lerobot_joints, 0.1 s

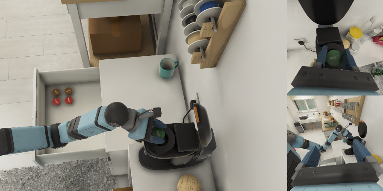R joints 51 19 -21 137 -105 68 5, 399 -59 719, 23 97 -7, 97 -22 12, 94. L joints 32 16 -3 114 -151 88 -2, 661 298 501, 79 -26 -56, -32 -95 0, 43. Torso joints 305. Camera 525 -19 1515, 9 41 -91, 99 -12 4
{"right_j1.pos": 51.0, "right_j2.pos": 19.4, "right_j3.pos": -21.2, "right_j4.pos": 137.4, "right_j5.pos": -105.3, "right_j6.pos": 67.5, "right_j7.pos": 4.7, "right_grip.pos": 100, "left_j1.pos": 32.2, "left_j2.pos": 16.0, "left_j3.pos": -2.7, "left_j4.pos": 114.3, "left_j5.pos": -151.4, "left_j6.pos": 88.4, "left_j7.pos": -1.9, "left_grip.pos": 46, "t1.pos": 304.6}

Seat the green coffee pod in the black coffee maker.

{"right_j1.pos": 51.1, "right_j2.pos": 19.4, "right_j3.pos": -21.2, "right_j4.pos": 137.4, "right_j5.pos": -105.3, "right_j6.pos": 67.5, "right_j7.pos": 4.8, "right_grip.pos": 100, "left_j1.pos": 32.0, "left_j2.pos": 15.5, "left_j3.pos": -3.3, "left_j4.pos": 112.7, "left_j5.pos": -152.2, "left_j6.pos": 86.3, "left_j7.pos": -2.4, "left_grip.pos": 36, "t1.pos": 304.3}
